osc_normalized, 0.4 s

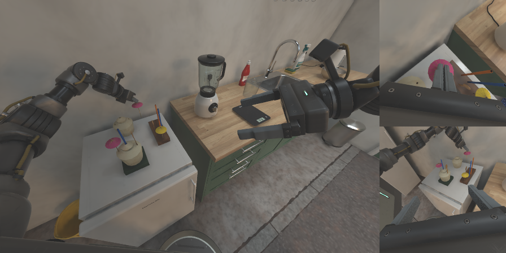R 368 -108 453, 22 84 -50, 97 -26 0, 110. L 753 370 227, 59 -22 -78, -34 -94 0, 2. Camera 132 6 641, 71 5 -70, 7 -100 0

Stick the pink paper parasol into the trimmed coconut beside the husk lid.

[0.000, 0.000, 0.000, 0.000, 0.000, 0.000, -1.00, -0.099, 0.432, 0.106, -0.009, -0.011, 0.260, 1.00]
